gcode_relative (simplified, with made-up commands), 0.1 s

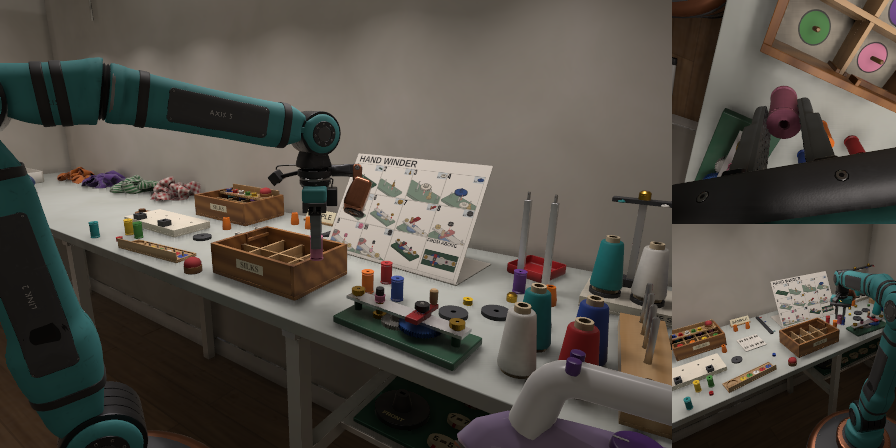R 502 -21 935, 0 0 -100, 53 85 0, 26. Base. Camera 62 -814 1220, 51 82 -26, 85 -53 -1

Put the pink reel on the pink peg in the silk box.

G91 G1 X7.4 Y10.7 Z1.1 A-0.1 B0.0 C-3.8 S0.0
